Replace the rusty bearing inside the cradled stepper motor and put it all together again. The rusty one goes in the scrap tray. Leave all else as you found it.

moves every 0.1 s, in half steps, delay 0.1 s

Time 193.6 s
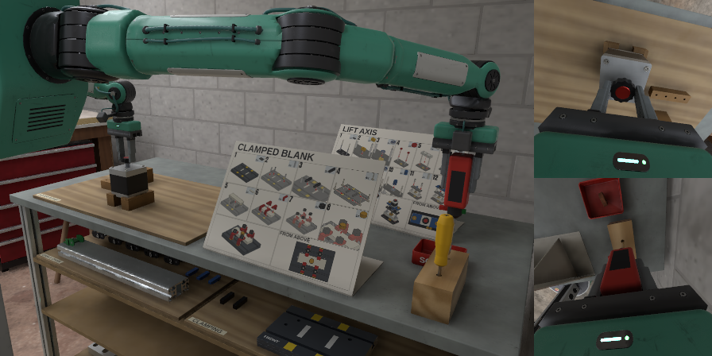C516 R596572457500600500584500446042e513499416 L385585586500600500416500555039e295506597

R498554500 L496536501
R498552498 L496534501
R496540501 L496536501
R498526502 L496530501
R498512502 L496512501
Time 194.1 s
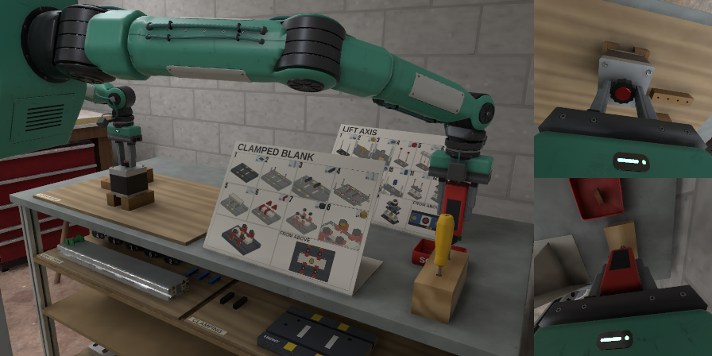C516 R596584456500600501584500446042e514501420 L385588586500600501416500555040e296508597

L496498501
L496494501
hold
hold
hold
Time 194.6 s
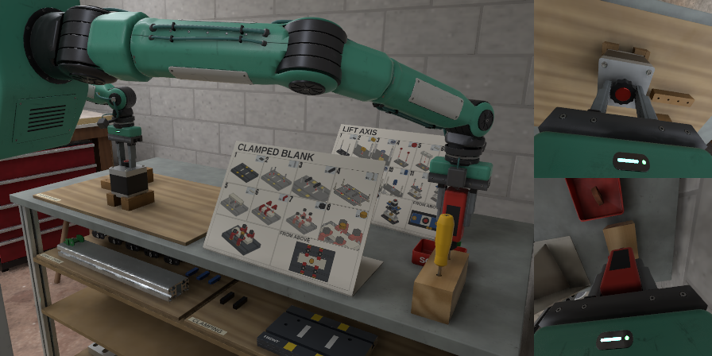C516 R596586457499600500584500446042e514502420 L385588586500600500416500555039e295508597

R496494499
R496494499
hold
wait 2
R496496499500500500532 L496494501500500500525
hold
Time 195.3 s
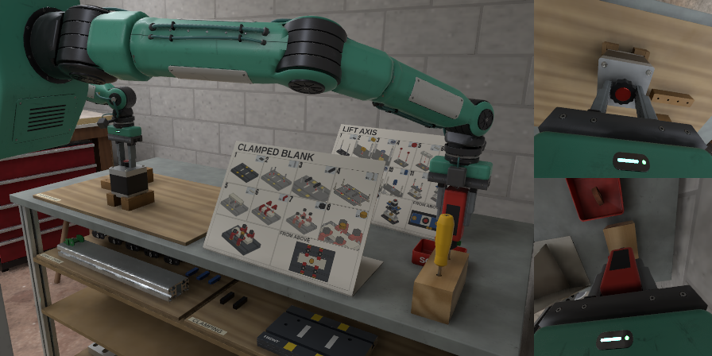C516 R596586457500600500584500446042e514501420 L385588586500600500416500555041e295508597

hold
hold
hold
hold
R498484498 L498488498
R498458498 L498470498
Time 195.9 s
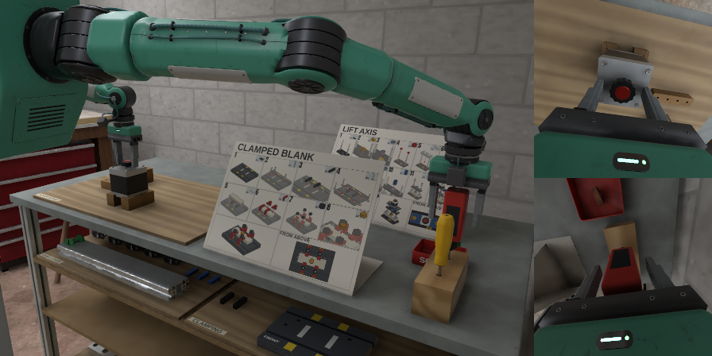C516 R596585457500600500584500446074e514501420 L385587586500600500416500555064e295507597

R496428499 L498448498
R496406499 L496430499
R496408499 L498432498e498460502
R498422498 L498444498
R498450498 L500464500
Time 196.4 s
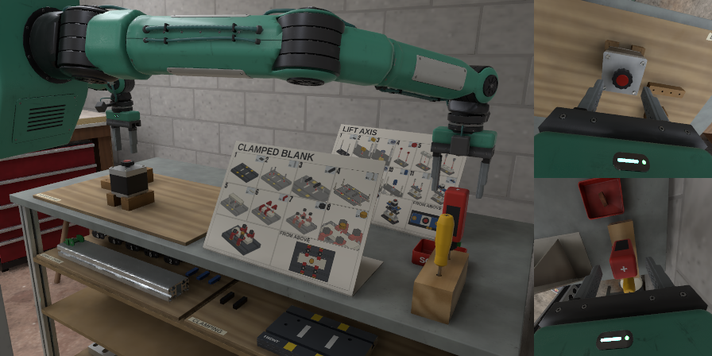C516 R596566457500600500584500446074e512498415 L385573586500600500416500555064e294499598

R498476500 L498484500
L498496498
hold
hold
hold
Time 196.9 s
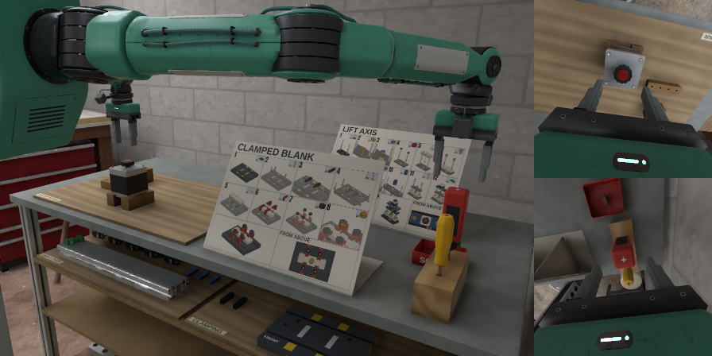C516 R596562457499600500584500446074e512498415 L385570586500600500416500555064e294498598

hold
hold
hold
hold
hold
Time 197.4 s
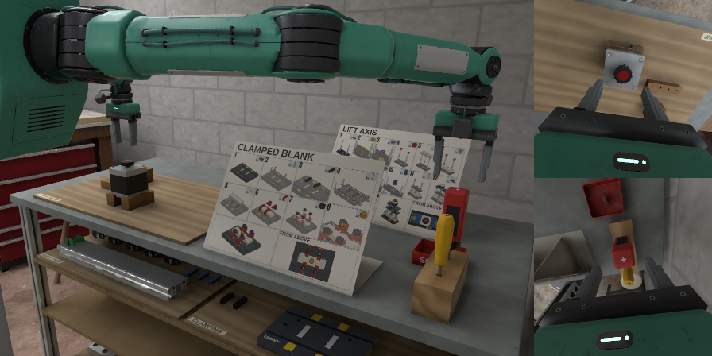C516 R596562457499600500584500446074e512498415 L385570586500600500416500555064e294498598

hold
hold
hold
hold
hold
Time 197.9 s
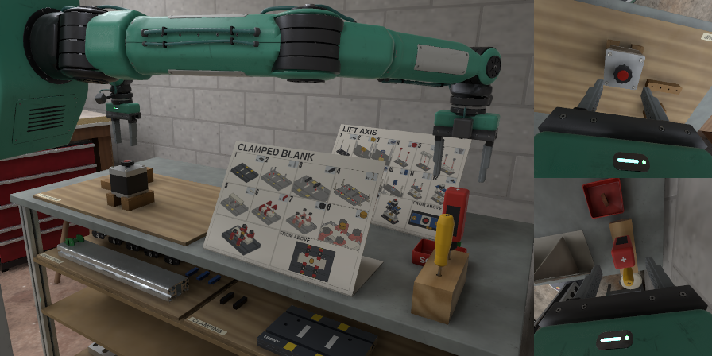C516 R596562457499600500584500446074e512498415 L385570586500600500416500555064e294498598

done
